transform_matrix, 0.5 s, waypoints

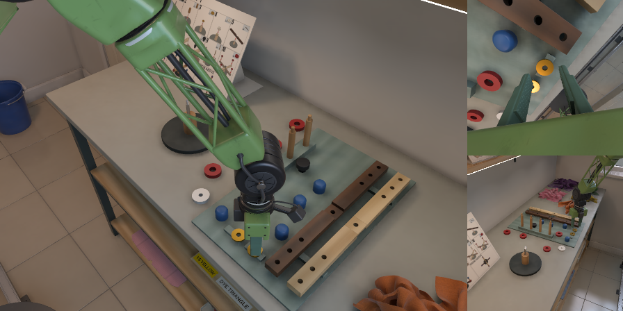R 798 -238 52, 0 0 -100, -38 -92 0, 46. Base. Camera 596 -678 773, 24 68 -69, 93 -35 -2
matrix: 0.924 -0.382 0.000 0.798 -0.382 -0.924 0.004 -0.238 -0.002 -0.004 -1.000 0.052; gripper: 0.046
base: 0.000 0.000 0.000

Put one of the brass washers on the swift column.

matrix: 0.922 -0.387 0.001 0.798 -0.387 -0.922 0.003 -0.236 0.000 -0.003 -1.000 0.015
